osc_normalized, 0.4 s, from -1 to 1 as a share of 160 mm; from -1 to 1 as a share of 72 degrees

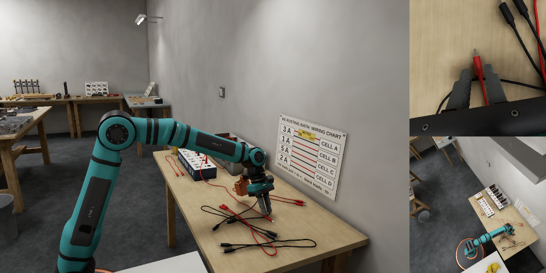R 776 -270 38, 3 -43 -90, -100 -8 0, 21. Camera 76 -890 619, 51 81 -28, 85 -53 1

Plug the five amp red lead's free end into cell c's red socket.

[0.004, -0.050, -0.096, 0.000, 0.000, 0.000, 0.61]
